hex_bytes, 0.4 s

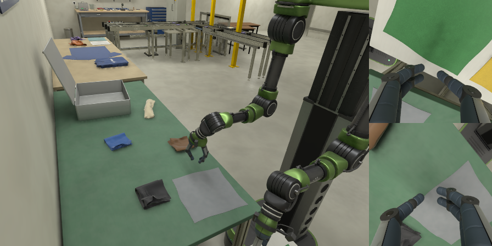R 93 736 895, 1 100 0, 96 -1 -27, 24, tips 0 -21 146, 12 20 147, -12 20 147. L 282 730 447, 1 100 1, -64 1 -77, 24, tips 0 21 145, 12 -20 146, -12 -20 147. Base. Camera 817, 2 51 86, 100 -4 0

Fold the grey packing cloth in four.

6627388477EF8125C8CE580080080080080080080080080046F808853829801977CEF800800800800800800800800800800800800
